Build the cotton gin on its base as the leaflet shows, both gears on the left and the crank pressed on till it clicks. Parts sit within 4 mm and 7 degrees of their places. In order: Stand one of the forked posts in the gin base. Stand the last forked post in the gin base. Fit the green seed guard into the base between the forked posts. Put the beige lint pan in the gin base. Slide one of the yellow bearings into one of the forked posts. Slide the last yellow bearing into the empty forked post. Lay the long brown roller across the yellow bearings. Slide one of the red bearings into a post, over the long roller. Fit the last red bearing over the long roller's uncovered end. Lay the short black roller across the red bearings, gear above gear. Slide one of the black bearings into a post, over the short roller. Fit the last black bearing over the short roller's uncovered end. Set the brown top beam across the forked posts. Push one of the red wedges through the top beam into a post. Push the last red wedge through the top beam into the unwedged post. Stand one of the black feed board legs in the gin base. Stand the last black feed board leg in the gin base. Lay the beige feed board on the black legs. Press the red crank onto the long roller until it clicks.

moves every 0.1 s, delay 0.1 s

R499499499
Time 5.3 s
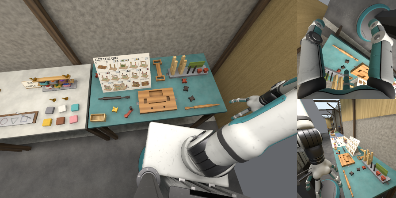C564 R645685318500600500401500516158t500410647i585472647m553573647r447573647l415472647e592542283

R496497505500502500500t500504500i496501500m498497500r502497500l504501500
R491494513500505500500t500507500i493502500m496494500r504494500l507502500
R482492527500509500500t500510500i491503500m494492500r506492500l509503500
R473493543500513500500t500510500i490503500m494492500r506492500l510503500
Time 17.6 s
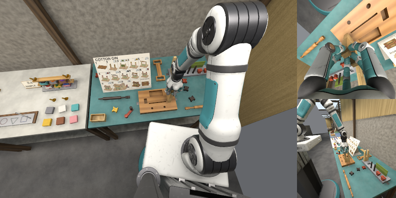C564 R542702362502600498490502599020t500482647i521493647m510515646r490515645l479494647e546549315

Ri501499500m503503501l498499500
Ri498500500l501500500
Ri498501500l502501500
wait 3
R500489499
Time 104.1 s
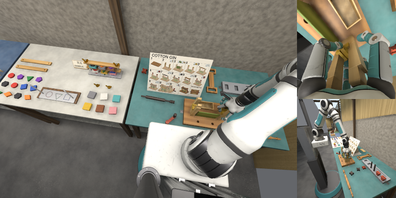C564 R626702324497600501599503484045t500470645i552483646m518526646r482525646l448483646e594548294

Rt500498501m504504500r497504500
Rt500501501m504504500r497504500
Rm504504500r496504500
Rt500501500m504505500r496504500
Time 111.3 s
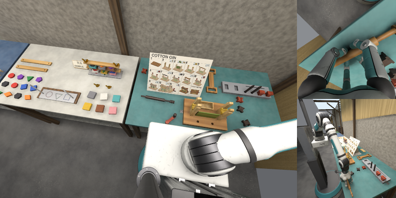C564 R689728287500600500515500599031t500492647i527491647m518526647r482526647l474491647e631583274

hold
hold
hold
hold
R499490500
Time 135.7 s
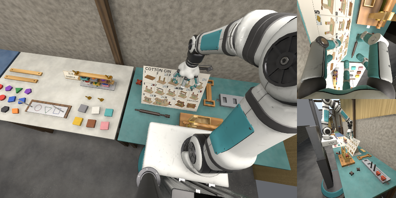C564 R550656351498600497416497445060t500463647i550483647m523531647r478531647l450484647e551529274

B536492500
B528493500
B520495500
B511498500
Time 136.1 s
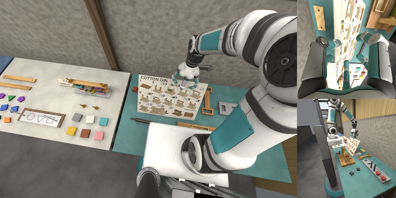C564 R550656350498600496416496445060t500463647i550483647m523531647r478531647l450484647e551529273

hold
hold
hold
hold
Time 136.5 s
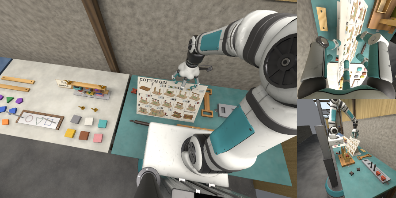C564 R550656351498600497416497445060t500463647i550483647m523531647r478531647l450484647e551529274

hold
hold
hold
hold
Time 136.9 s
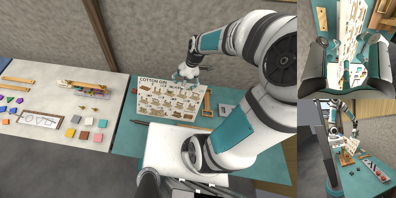C564 R550656351498600497416497445060t500463647i550483647m523531647r478531647l450484647e551529274

R492494502500498500500
R481489506500494500500
R464488512500490501500
R449489517500486501500
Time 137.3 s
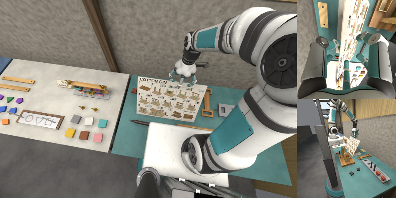C564 R543653353498600496420497440060t500463647i550483647m523531647r478531647l450484647e550529274

R442492520499484501500
R440495520499483501500
R440498520500483502500
R440500520500483502500
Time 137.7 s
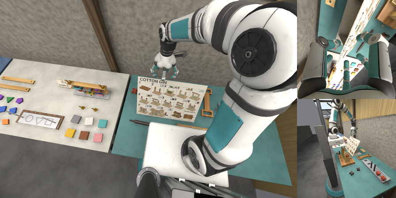C564 R517650362499600495437496422060t500463647i550483647m523531647r478531647l450484647e544531282

R440504520500483502500
R440508521500483502500
R442513520500484502500
R446520518500485502500
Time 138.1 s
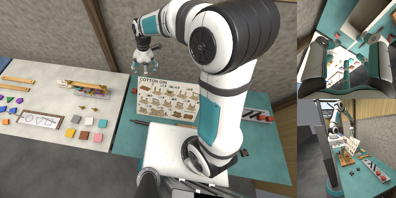C564 R490653372499600494459494409060t500463647i550483647m523531647r478531647l450484647e533538295

R458532514500488502500
R473544509500492501500
R488555504501496501500
R498562501
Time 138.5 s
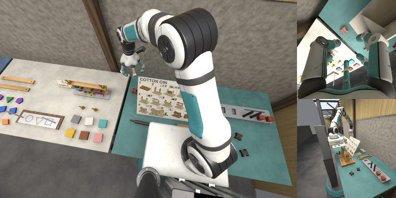C564 R474669377499600493475493404060t500463647i550483647m523531647r478531647l450484647e521550307

R502564499
R502563499
R502557499
R502548498
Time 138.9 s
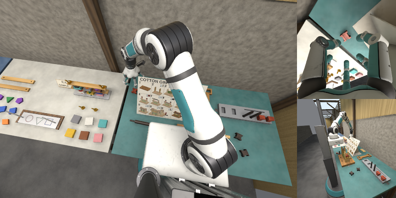C564 R473698377499600493475493403060t500463647i550483647m523531647r478531647l450484647e514563317

R502533499
R502518499
R501507499
R501502499
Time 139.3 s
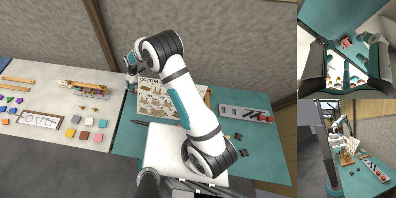C564 R474711377498600494475493403060t500463647i550483647m523531647r478531647l450484647e511573322

hold
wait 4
R500498498
hold
hold
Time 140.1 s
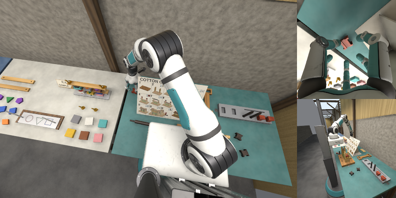C564 R474711377498600494475494403060t500463647i550483647m523531647r478531647l450484647e511573322

hold
R499509497499501500500
R498520496499502500500
R498527497500502500500
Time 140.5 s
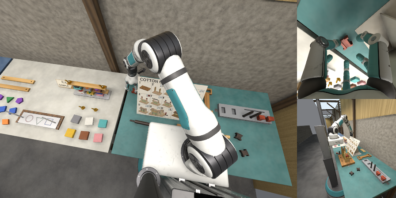C564 R473714377498600493474493404060t500463647i550483647m523531647r478531647l450484647e511574323

R499528497
R500521498
R501512498
R501505499
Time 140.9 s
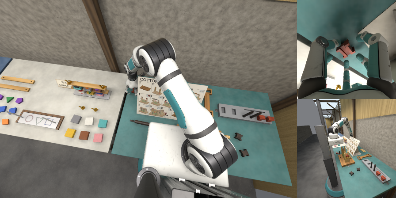C564 R473725376498600493473493404060t500463647i550483647m523531647r478531647l450484647e508583326

hold
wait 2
Rt500506501m498497501r502497501
hold
Rt500507501
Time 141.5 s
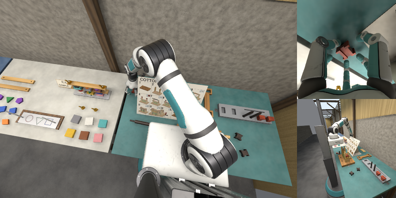C564 R473726376498600493473493404059t500464647i550483647m522531647r478531647l450484647e508584326

Rt500509499m498496500r503496500
Rt500507499m497496500r503496500
Rm497496500r503496500
Rm497496499r503495499
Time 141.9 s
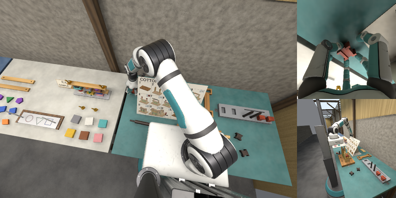C564 R473726376498600493473493404045t500474647i550483647m520527647r481527648l450484647e508584326

Rt500502499m497495499r504495499
Rt500503498m496495499r504494498
Rt500505498m497495499r504493498
Rt500507497m496494499r504493497
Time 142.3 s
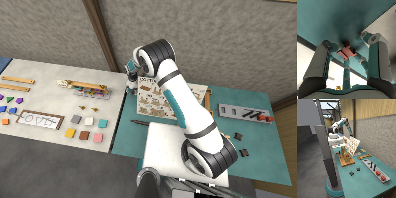C564 R473726376498600493473493404041t500474647i550483647m517524647r483524648l450484647e508584326

Rt500508497m496493498r504493497
R501497499t500510496m496493497r503492497
R501490499
R501482499
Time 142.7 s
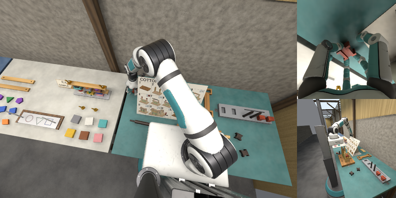C564 R473726376498600493473493404039t500474647i550483647m516523648r484523647l450484647e508583326

R501474499
R500469499
R500474499
R501484498
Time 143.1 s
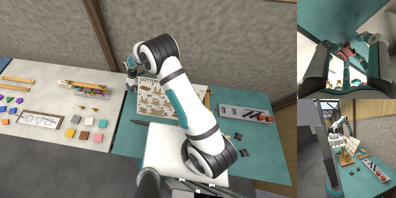C564 R473715376498600493472493404038t500474647i550483647m516523647r483523647l450484647e510576323

R501492499
hold
hold
hold
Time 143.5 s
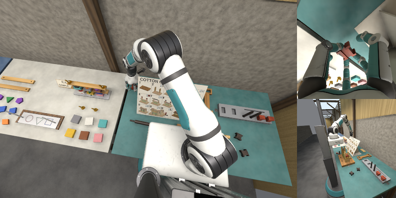C564 R473711376498600493473493404038t500474647i550483647m516523647r483523647l450484647e511573322

R501489499
R501477499
R501461499
R501448499
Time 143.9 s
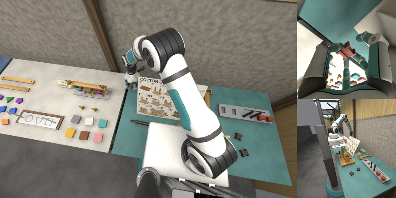C564 R473705376498600493473493404038t500474647i550483647m516523647r483523647l450484647e512570320

R501441499
R501440498500501500500
R503440498500502500500
R507441497499504499500
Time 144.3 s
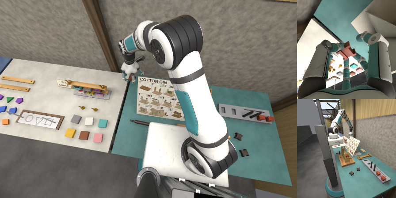C564 R473679376498600494471493404038t500474647i550483647m516523647r483523647l450484647e517556312

R515444494499510499500
R522450492500515500500
R526466490500517500500
R526482490500517499500
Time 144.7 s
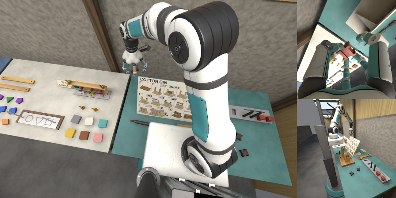C564 R480656374497600494455494411038t500474647i550483647m516523647r483523647l450484647e525544301

R519493493500514499500
R512498495500509500500
hold
hold
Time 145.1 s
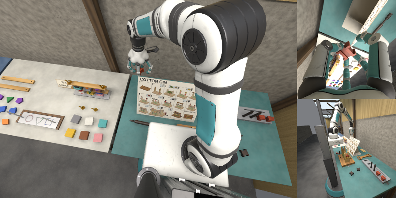C564 R487654371496600495440494420038t500474647i550483647m516523647r483523647l450484647e530540296

hold
B498499500
B491495500
R502498498 B481489500
B471483500
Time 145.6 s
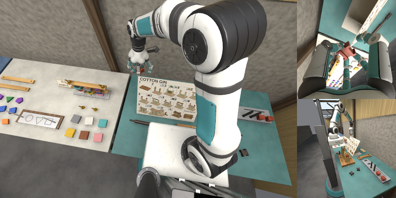C564 R487654371497600494440494420038t500474647i550483647m516523647r483523647l450484647e531539295

R502497496501500500500 B462479499
B456475499
B451472500
B447470500
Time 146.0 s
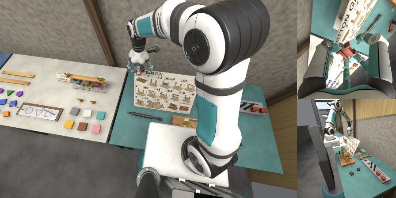C564 R487653371497600495440494420038t500474647i550483647m516523647r483523647l450484647e531539295

B444469499
B444468499
B446469499
B450471500
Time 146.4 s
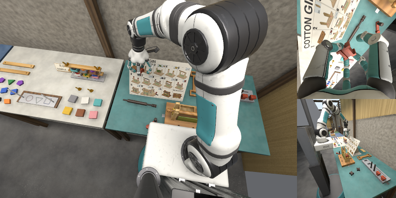C564 R487653371497600495440494420038t500474647i550483647m516523647r483523647l450484647e531539296

R501500500 B455474500
B461478500
B469482499
B478487499
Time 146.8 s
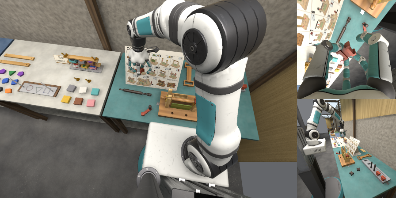C564 R487654372497600495440494420038t500474647i550483647m516523647r483523647l450484647e530540297

B488493500
hold
hold
hold
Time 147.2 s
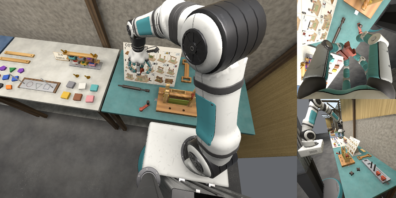C564 R487653372497600495440494420038t500474647i550483647m516523647r483523647l450484647e530540297

hold
hold
hold
hold
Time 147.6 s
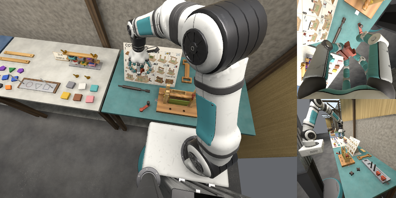C564 R487654371497600495440494420038t500474647i550483647m516523647r483523647l450484647e530539296

hold
R508497497500505500500
R517495493500511500500
R531500488501520500500
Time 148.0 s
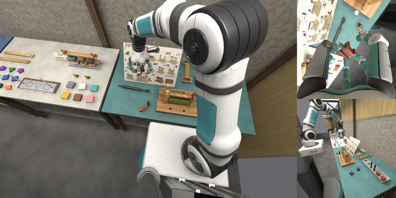C564 R489653371497600495438494422038t500474647i550483647m516523647r483523647l450484647e531539296

R543508484501529500500
R552515482500535500500
R554520481500537500500
R552523481500536500500
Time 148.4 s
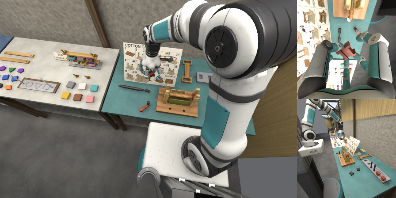C564 R506657365495600497412494454038t500474647i550483647m516523647r483523647l450484647e539534290

R548523483500533500500
R539521486500527500500
R530519489500520500500
R519514493500513500500
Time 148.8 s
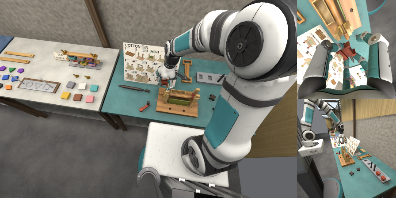C564 R526667358493600500400493502038t500474647i550483647m516523647r483523647l450484647e545533287

R510509495500506500500
R504505497500502500500
R502502498
hold
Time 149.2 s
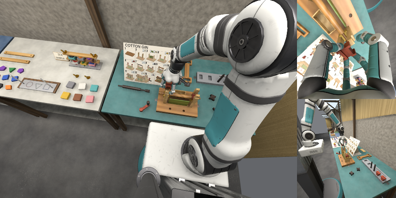C564 R531672356493600501401493515038t500474647i550483647m516523647r483523647l450484647e546533289

hold
R501499499
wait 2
R501503499499500498500
R501507500498500497500
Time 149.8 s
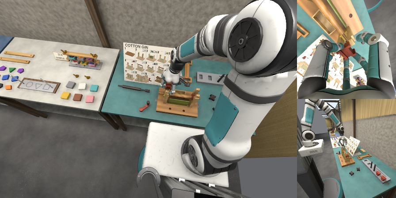C564 R532673356493600501401493515038t500474647i550483647m516523647r483523647l450484647e546533289

R501508500
R501509499
R502514498
R501521498
